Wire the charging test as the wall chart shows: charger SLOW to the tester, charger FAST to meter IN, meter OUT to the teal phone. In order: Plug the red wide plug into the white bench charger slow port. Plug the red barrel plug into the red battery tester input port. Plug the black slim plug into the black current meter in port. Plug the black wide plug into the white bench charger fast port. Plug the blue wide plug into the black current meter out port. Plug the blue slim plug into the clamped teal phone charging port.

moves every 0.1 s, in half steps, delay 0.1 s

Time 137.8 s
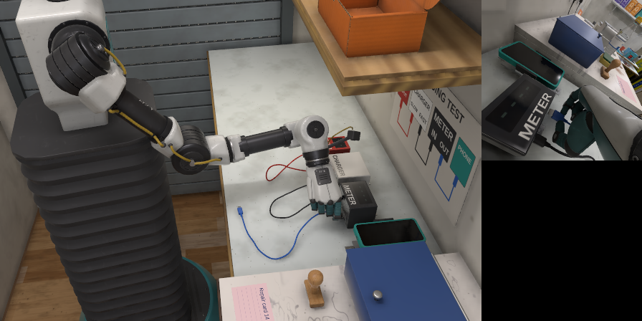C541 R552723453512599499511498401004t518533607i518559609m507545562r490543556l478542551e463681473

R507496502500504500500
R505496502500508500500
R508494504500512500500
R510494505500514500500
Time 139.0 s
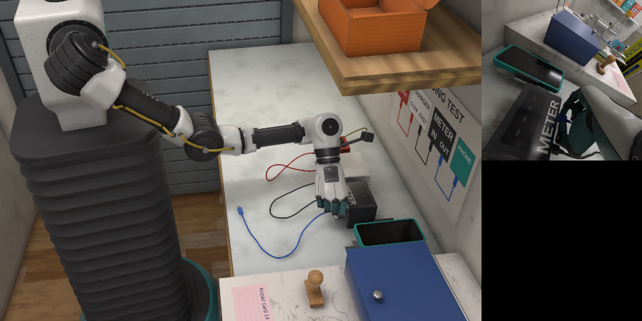C541 R556723453511599497496497400004t513534606i518559609m507545562r490543556l478542551e472673475

Rt508518490i504480486
R514492504
hold
hold
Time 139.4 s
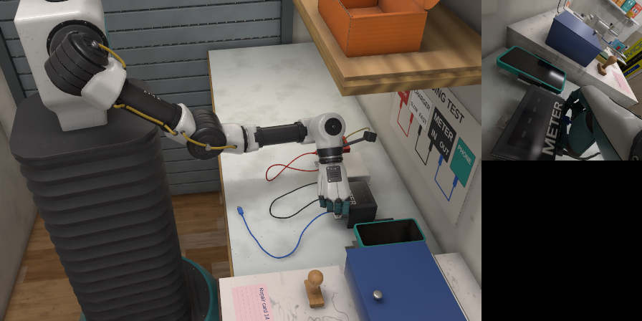C541 R557723453511599497496497400004t514533606i519559609m507545562r490543556l478542551e473671476

hold
hold
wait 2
R510494503502502499500
R510492503502504499500
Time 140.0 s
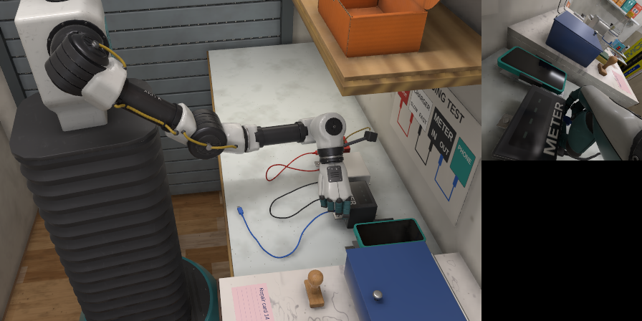C541 R558723453511599497496497400004t514533606i519559609m507545562r490543556l478542551e473671476

R512492504500504500500t508519490i504480486
R512492504499504498500
R512492504499504498500
R511494502
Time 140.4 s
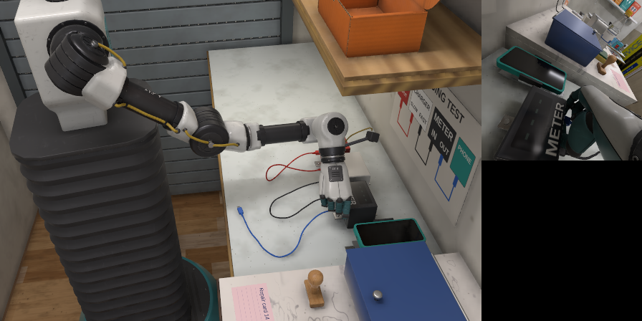C541 R558723454511599497493498400004t514533607i518559610m507545562r490543556l478542551e475670476

hold
hold
R511494502
R513494502
